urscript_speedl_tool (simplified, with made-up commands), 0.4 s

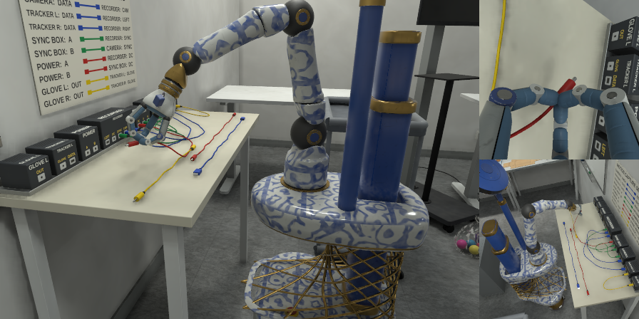R -264 273 870, -49 80 -35, -82 -30 48, 1, tips 0 -9 133, 6 3 130, -7 6 134. Base. Camera 1156, 0 35 94, 100 -1 0

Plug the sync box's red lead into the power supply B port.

speedl(in_tool([-0.039, 0.079, 0.016, -0.40, -0.18, 0.57]), a=5)
rq_move(255)
set_thumb([0.000, 0.003, -0.002])
set_index([-0.005, -0.004, -0.004])
set_middle([0.005, -0.003, -0.003])
set_base([0.000, 0.000, 0.000])
